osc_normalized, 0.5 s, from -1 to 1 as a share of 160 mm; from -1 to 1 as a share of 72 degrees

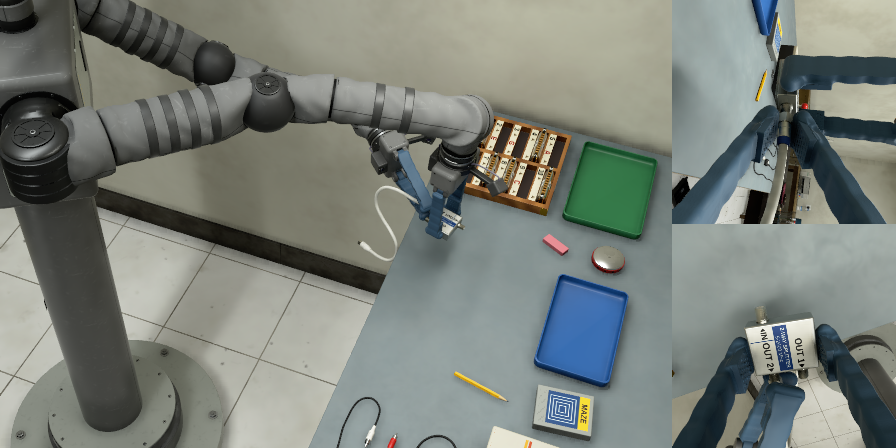R 718 -221 925, -3 3 -100, -72 -70 0, 54. L 696 -184 917, 24 -95 -18, -8 -21 98, 10. Camera 243 -1366 2241, 15 66 -74, 98 -21 2

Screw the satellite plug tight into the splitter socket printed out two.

[0.000, 0.000, 0.000, 0.000, 0.000, 0.000, 0.30, 0.004, 0.004, -0.011, 0.435, -0.454, -0.063, 0.88]
